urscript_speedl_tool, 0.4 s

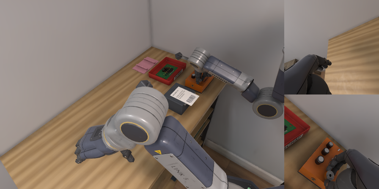R 244 623 696, 0 100 0, 59 0 81, 17, tips 15 31 124, 24 64 125, 6 63 125, -10 43 56, -22 41 51. L -122 420 212, 0 100 0, 96 0 -27, 96, tips 15 12 123, 21 -106 124, 4 -106 125, -13 -107 122, -28 -104 102. Base. Camera 697, -6 71 70, 100 9 0

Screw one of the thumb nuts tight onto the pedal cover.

speedl(in_tool([0.000, 0.001, 0.002, 0.00, -0.01, -0.74]), a=5) # right
rq_move(200) # right
set_thumb([-0.004, -0.019, 0.004]) # right
set_index([0.002, 0.015, 0.003]) # right
set_middle([0.000, 0.012, 0.003]) # right
set_ring([0.000, 0.000, 0.000]) # right
set_little([0.000, 0.000, 0.000]) # right
speedl(in_tool([0.000, 0.000, 0.000, 0.00, 0.00, 0.00]), a=5) # left
rq_move(0) # left
set_thumb([0.000, 0.000, 0.000]) # left
set_index([0.000, 0.000, 0.000]) # left
set_middle([0.000, 0.000, 0.000]) # left
set_ring([0.000, 0.000, 0.000]) # left
set_little([0.000, 0.000, 0.000]) # left
set_base([0.000, 0.000, 0.000])
